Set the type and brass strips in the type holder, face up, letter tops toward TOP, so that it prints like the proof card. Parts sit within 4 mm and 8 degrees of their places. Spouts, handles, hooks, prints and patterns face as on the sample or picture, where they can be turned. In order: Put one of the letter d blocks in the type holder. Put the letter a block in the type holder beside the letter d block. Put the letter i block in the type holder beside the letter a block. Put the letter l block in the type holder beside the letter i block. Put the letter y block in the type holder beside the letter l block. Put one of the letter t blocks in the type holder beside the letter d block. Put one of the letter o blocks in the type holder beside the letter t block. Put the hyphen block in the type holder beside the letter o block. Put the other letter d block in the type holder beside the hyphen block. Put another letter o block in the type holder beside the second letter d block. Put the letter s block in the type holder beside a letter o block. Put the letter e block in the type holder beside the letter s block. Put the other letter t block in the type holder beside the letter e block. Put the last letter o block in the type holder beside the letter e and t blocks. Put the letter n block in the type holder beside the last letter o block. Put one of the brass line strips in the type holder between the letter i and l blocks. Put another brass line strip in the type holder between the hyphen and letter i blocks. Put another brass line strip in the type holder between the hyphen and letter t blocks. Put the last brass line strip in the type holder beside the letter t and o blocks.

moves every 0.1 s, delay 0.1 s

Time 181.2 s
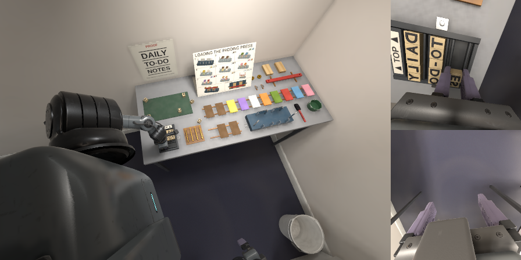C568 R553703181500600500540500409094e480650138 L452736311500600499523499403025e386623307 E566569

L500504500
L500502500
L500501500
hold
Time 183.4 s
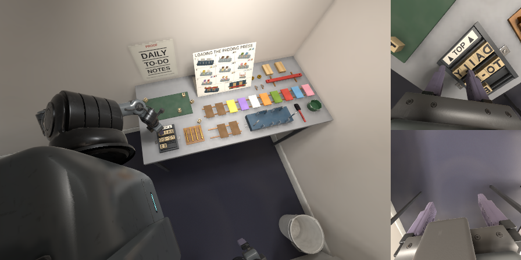C568 R553703181500600500540500409094e480650138 L439731337502600502580500440046e382622301 E566569

L471500556502457500500e514514505
L471500557502457501500e518515511
L472501557502457501500e521514517
L472501557502457501500e524511523
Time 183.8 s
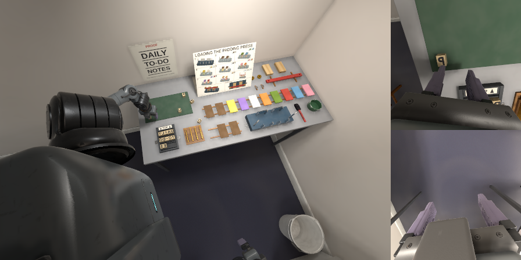C568 R553703181500600500540500409094e480650138 L426731362500600505600500502046e389628303 E566569

L471501557502457502500e528508529
L472501553502460502500
L475500547502464502500
L480499537502472502500
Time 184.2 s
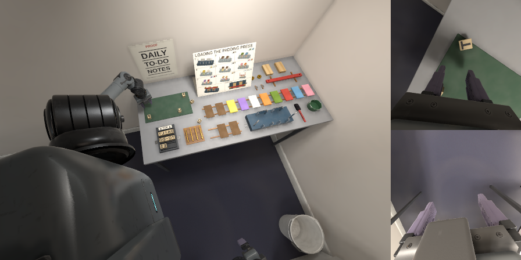C568 R553703181500600500541500409094e480650138 L414732387495600506578500562046e401632315 E566569

L487500524501482502500
L493500513501491501500
L497500505500497501500
hold
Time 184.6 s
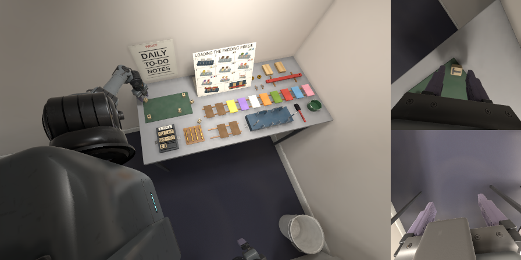C568 R553703181500600500540500409094e480650138 L408732398492600505555500583046e408630326 E566569

hold
hold
L499506501501500500490
L499511502
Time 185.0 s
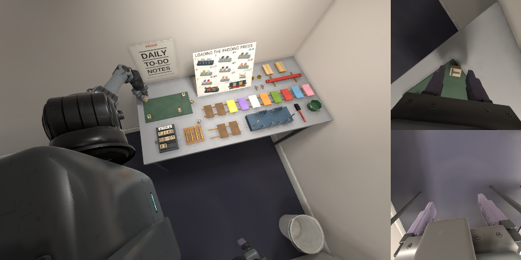C568 R553703181500600500540500409094e480650138 L408732398491600505555501584046e409630326 E566569

L499512502
L499510501
L499506500
L500504500
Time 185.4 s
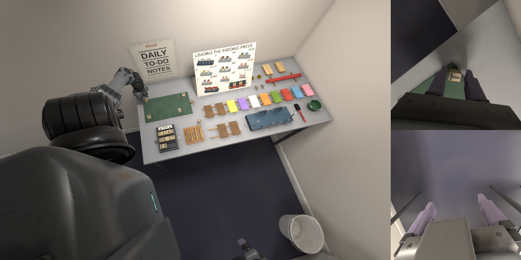C568 R553703181500600500541500409094e480650138 L407737399492599506555500584036e412630329 E566569

hold
hold
L500500500500500500478
L500500500
